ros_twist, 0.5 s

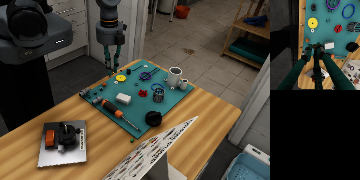R 334 219 113, 6 1 -100, 60 80 4, 19. Base. Camera 883 -309 672, -47 60 -65, 74 67 8

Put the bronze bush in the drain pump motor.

twist: {linear: {x: 0.089, y: -0.250, z: 0.040}, angular: {x: 0.04, y: 0.09, z: -1.20}}
gripper: {position: 0.014}
cmd_vel: {linear: {x: 0.000, y: 0.000}, angular: {z: 0.000}}
